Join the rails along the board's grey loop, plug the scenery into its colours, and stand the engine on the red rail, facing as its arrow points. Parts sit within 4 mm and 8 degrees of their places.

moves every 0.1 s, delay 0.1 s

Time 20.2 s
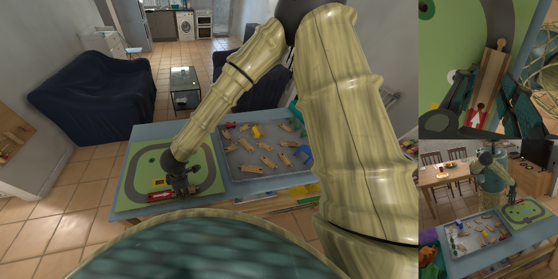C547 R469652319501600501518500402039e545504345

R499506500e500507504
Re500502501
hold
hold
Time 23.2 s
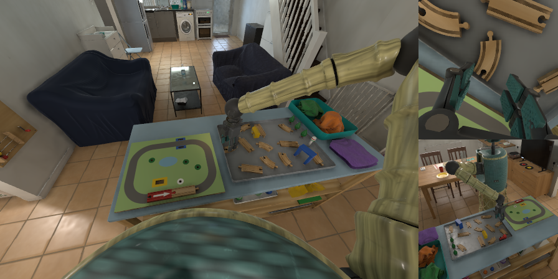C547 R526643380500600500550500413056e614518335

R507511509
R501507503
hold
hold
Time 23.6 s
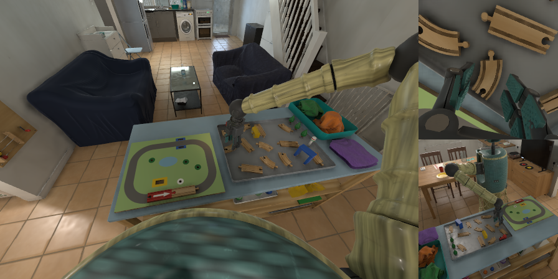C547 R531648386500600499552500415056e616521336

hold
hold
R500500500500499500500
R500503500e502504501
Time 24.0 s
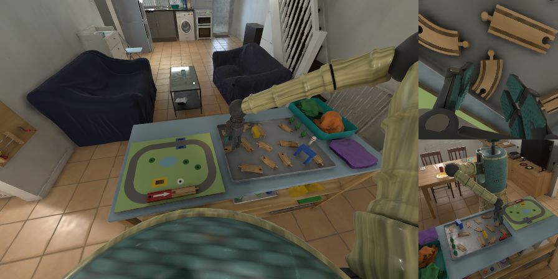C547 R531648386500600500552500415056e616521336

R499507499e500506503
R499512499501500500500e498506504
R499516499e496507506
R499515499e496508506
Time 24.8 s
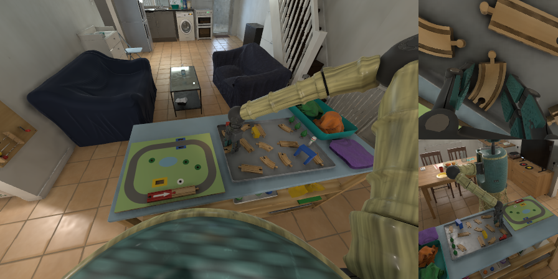C547 R531656386500600500553500415056e614525339

hold
R500500500
R500500500500500500460
R500500500500500500460
R500500500500500500460
R500500500500500500460
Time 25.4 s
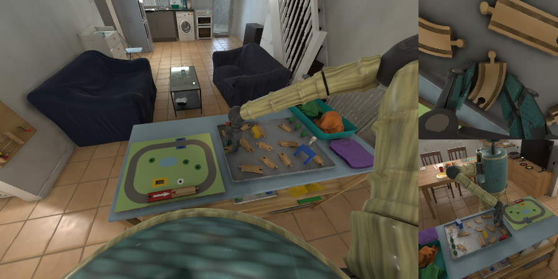C547 R531656386500600500553500415044e614525339

R500500500500500500490
R499500500500500500490
R499500500500500500490
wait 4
R500488500
R499477498
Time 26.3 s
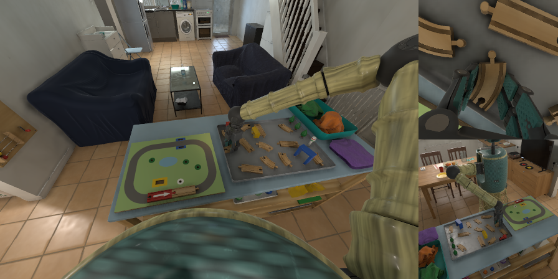C547 R531656386500600500553500415043e614525339

R494469489e503483490
R486470478500499499500e500483491
R478478468
R473489459499499500500
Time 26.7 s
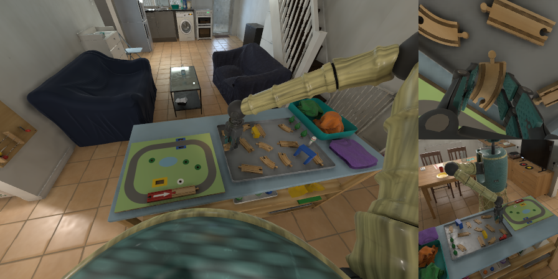C547 R528645381500600501553501415043e615518335

R470495455499498500500e483486502
R470498455e480489505
R470500455499499501500e477489506
R469500454499498501500e474489506
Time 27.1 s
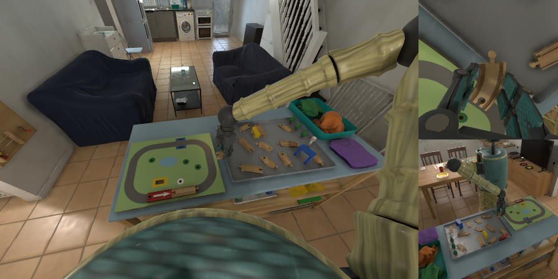C547 R516642363501600501555500416043e608511336

R470500454e472491507
R471500455e469491508
R472501457500499500500e467493509
R473504459500498501500
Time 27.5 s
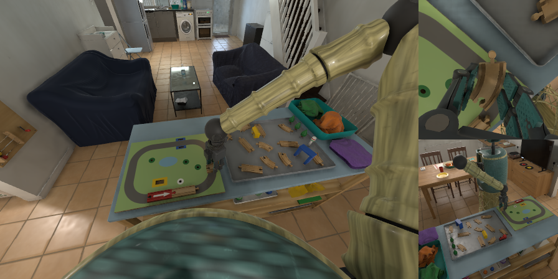C547 R503642343500600501556500417043e595506338

R477508466
R482510474499499500500
R489512484
R495511491e490509507
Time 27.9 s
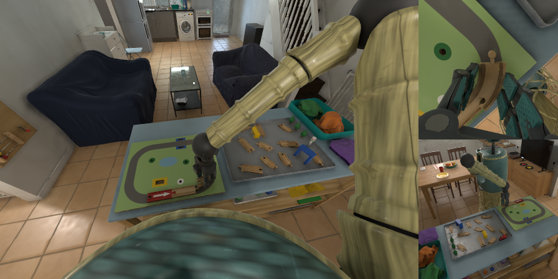C547 R494645329500600501558501419043e580505342

R499507496e500507505
Re500503502
hold
R499500500
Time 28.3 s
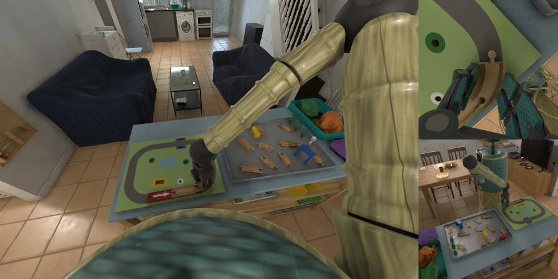C547 R492648326500600500558500419043e577507344

hold
hold
R500504500
R500507501499500500500
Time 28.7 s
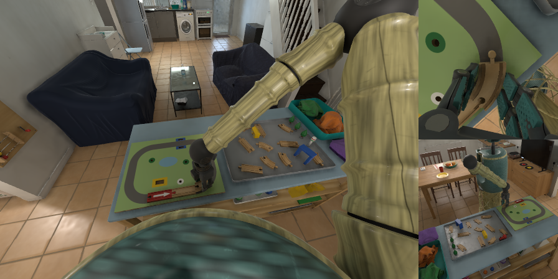C547 R492648326500600500558500419043e577507344

R499508501
R499506501
R500504499
R500503499
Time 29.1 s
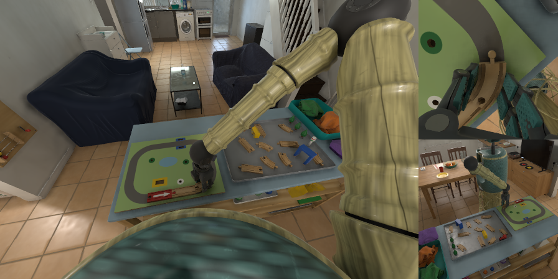C547 R492651327500600499558499419043e576509346

R499506500
R499508500
R500506500
R500502500
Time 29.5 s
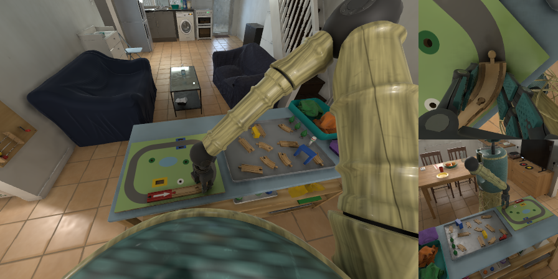C547 R492653326500600499558500419043e575511347

hold
hold
R500501500500500500513
hold
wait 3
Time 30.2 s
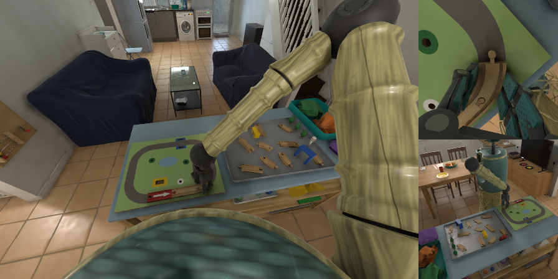C547 R492654326500600500558500419043e575511347

hold
hold
hold
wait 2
R500488500
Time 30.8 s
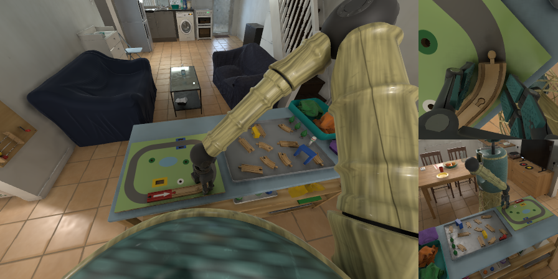C547 R492654326500600500558500419056e575511347

R503477502500501500500e515486489
R515474510500506500500e531485484
R528478519500511500500e542487481
R539486526500515500500e548492480
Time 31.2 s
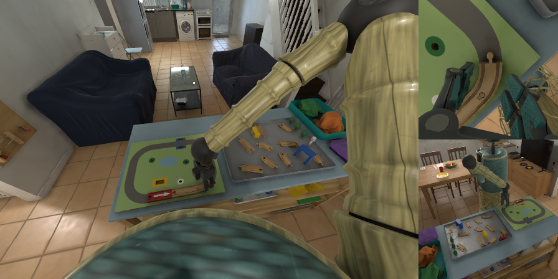C547 R493648327500600500557500418056e582506343

R543493530500517500500e549497480
R545498531500518500500e546501480
R545499531500518499500e543502480
R545499531500517499500e540503480
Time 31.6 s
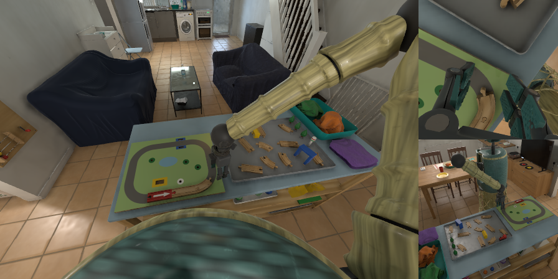C547 R512642340499600500533500406056e602505334

R545500531500517499500e537504481
R545500532500518499500e534504481
R545500531500518499500e532505481
R545500531501518499500e529505481
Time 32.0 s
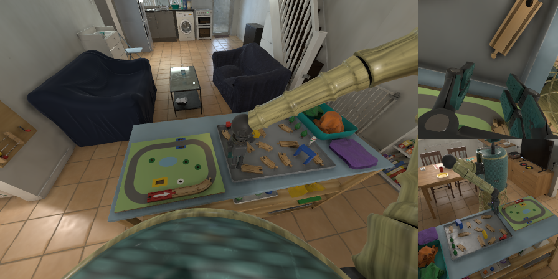C547 R532642354499600499508499400056e619507326

R545499531501518499500e526505482
R545499531500518499500e524506483
R545500531500517499500e521507485
R544500531500517500500e519507486
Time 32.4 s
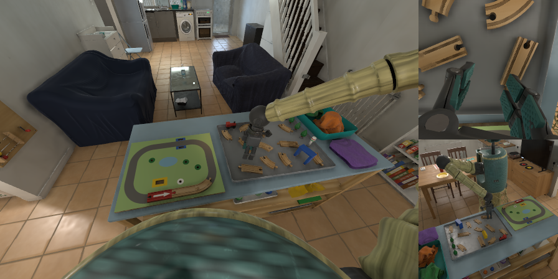C547 R552642367500600499481499402056e632510317

R544500531501518500500e517507488
R543501530501517499500e514508491
R541504528500516499500e511508494
R534508524500513499500e507509499
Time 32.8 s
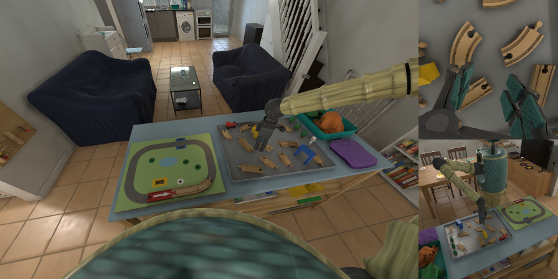C547 R571643380499600500456499410056e640514312

R526510518501511499500e504508501
R516512511501507499500
R507511506
R502506502500501499500
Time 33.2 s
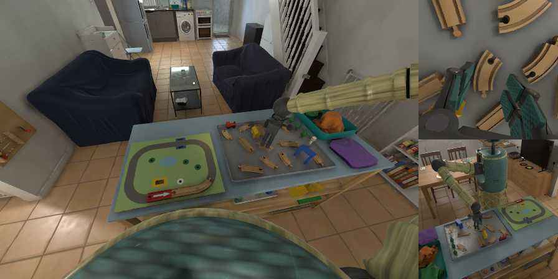C547 R583647388500600500442500418056e642517312

R500502500
hold
hold
hold
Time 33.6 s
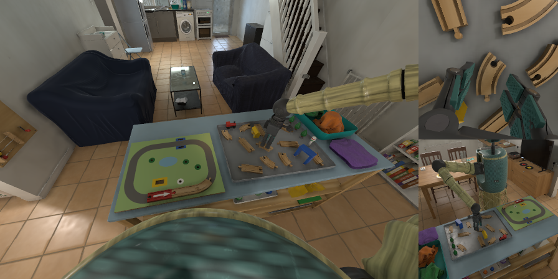C547 R583648389500600500442500419056e642518313

R499506499
R498513499500500501500
R499516499
R500514500
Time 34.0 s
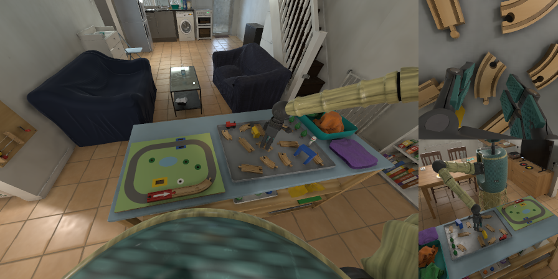C547 R583651388500600500442500419056e642519314

R500509500e500506504
R499506500e501505502
Re501503501
hold
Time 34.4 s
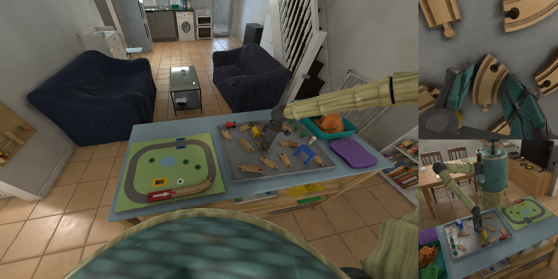C547 R583656388500600499442499419056e641522316

hold
hold
hold
R500500500500500500460
R499500500500500500460
R499500500500500500460
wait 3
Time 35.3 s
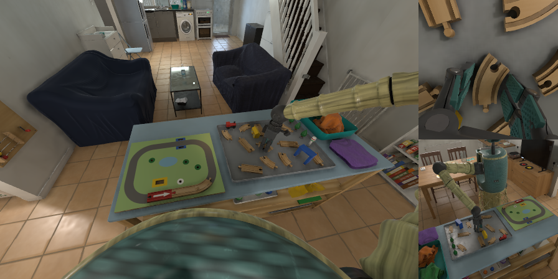C547 R583656388499600500442499419056e641522316

R500499500500500500460
R500499500500500500490
R500499500500500500490
R499500500500500500490
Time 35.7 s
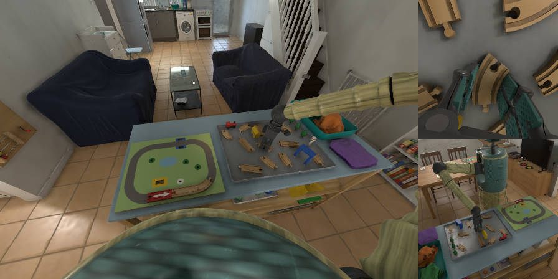C547 R583656388499600500442499419043e641522316

hold
hold
R500499499
hold
hold
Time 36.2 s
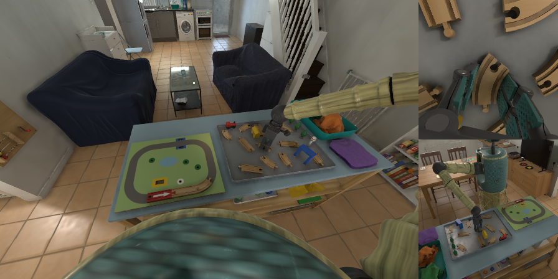C547 R583656388499600500442499419043e641522316

hold
R498489499
R494479497500502499500
R481476489500507499500e494482495
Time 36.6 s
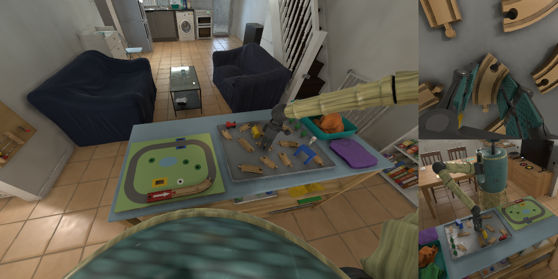C547 R583655388499600500442499419043e641521315

R467481481500513500500
R459488477500516500500
R456492475500517501500e475479509
R455495474499518501500e474481511
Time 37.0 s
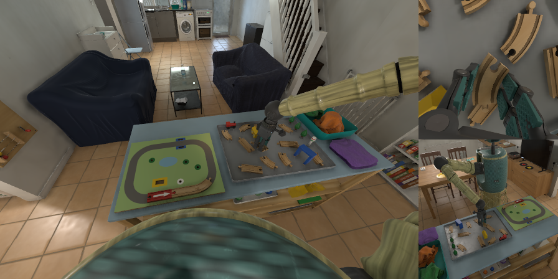C547 R569646380500600501427501432043e636512315

R456496474499518501500e470481512
R456497474500518501500e467481513
R455497474500518501500e464481513
R455496475500518500500e461481513
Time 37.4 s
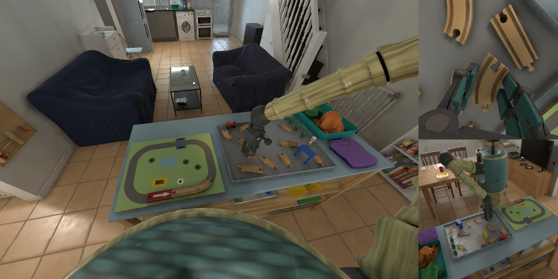C547 R550645369500600501411500454043e622503320

R455497474499518500500
R455497474499518501500
R455497474500518501500e453481509
R456497474500518501500e451482508
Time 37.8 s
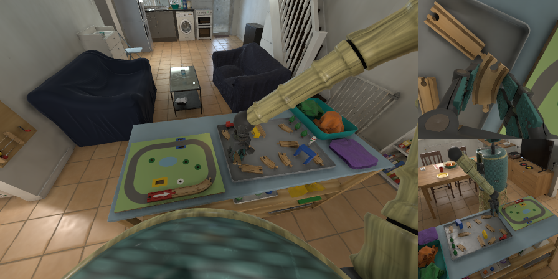C547 R530643358500600501402500480043e603494326

R456497474500518501500e449483506
R457499476500517500500e447484504
R460502477500516500500e447488503
R466505481500514501500e452491503
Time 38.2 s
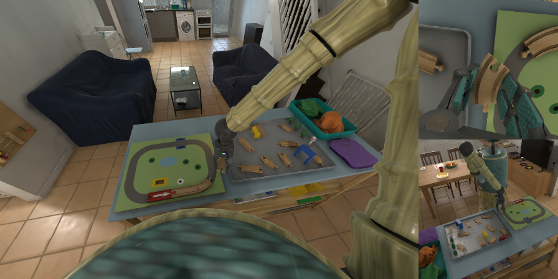C547 R512643347500600502400500506043e580486328

R474508484499511501500
R484510490499507501500
R492511495
R497507498500501500500
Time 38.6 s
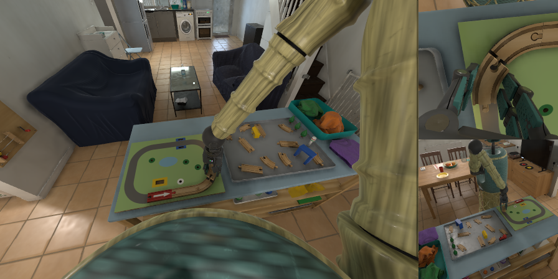C547 R502647341500600501402500520043e562484330

hold
hold
hold
R500503501
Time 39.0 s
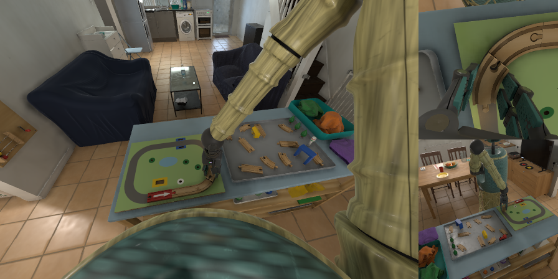C547 R502648341500600501402500520043e559485330

R500507502500501500500
R500507501
R500506500
R500504500
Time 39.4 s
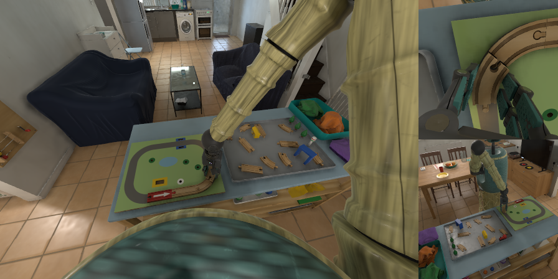C547 R502650341500600501402500521043e557486331

R500503500
R500505499e500505504
R500508499e497507505
R500506500500499500500e496504503
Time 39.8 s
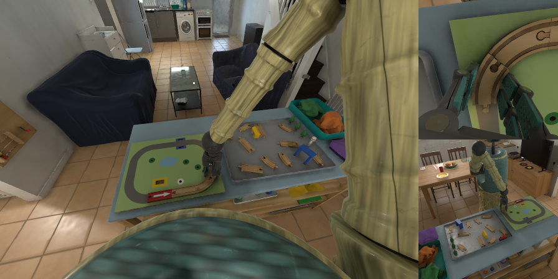C547 R502653341500600501402500521043e555487333

Re498501501
hold
hold
R500500500500500500513
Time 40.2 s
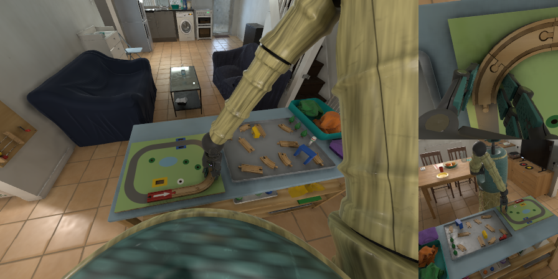C547 R502654341500600501402500520043e554488333

hold
hold
hold
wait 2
R500488500
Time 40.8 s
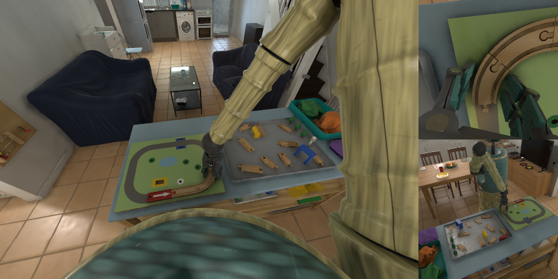C547 R502654341500600501402500520056e554488333

R502477502
R512474511500496500500
R524479523500491500500
R534486532499487500500e566512498
